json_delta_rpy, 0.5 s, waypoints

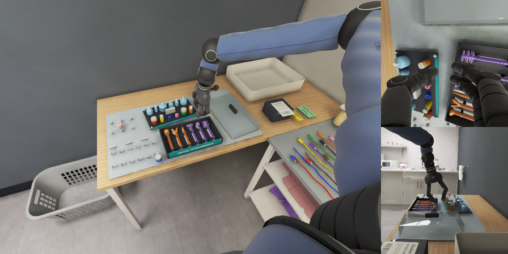R 798 -357 107, 27 0 -96, -96 -1 -27, 25, tips 0 -24 177, 15 24 178, -15 23 178. Camera 129 -39 755, 63 -26 -73, -38 -93 0

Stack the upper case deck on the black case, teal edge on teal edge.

{"arm": {"position": {"x": 89.2, "y": 91.2, "z": 14.0}, "rotation": {"roll": -0.5, "pitch": 11.5, "yaw": 1.4}, "grip": 0.10, "thumb": {"thumb_x": 0.0, "thumb_y": 4.3, "thumb_z": -0.4}, "index": {"index_x": 0.0, "index_y": -2.8, "index_z": -0.9}, "middle": {"middle_x": 0.0, "middle_y": -5.2, "middle_z": -1.3}}}
